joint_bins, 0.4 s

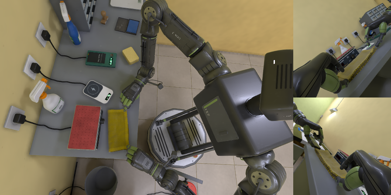R joints -62 127 -1 125 101 61 -18, 407 -211 36, 52 45 -73, 59 43 68, 12, tips 15 28 124, 15 65 125, 6 44 74, -10 40 66, -21 39 59. L joints 30 41 -59 118 11 -18 36, 445 -9 37, 43 -54 -72, -45 56 -69, 11, tips 15 -28 124, 16 -65 125, 6 -44 74, -10 -40 66, -21 -39 59. Torso joints 343. Camera 471 17 861, -21 -29 -93, -94 31 11

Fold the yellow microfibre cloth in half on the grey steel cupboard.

189 128 57 146 99 140 147 31 128 128 128 128 128 128 128 128 128 128 128 128 128 128 128 127 166 138 159 141 130 137 31 128 128 128 128 128 128 128 128 128 128 128 128 128 128 128 128
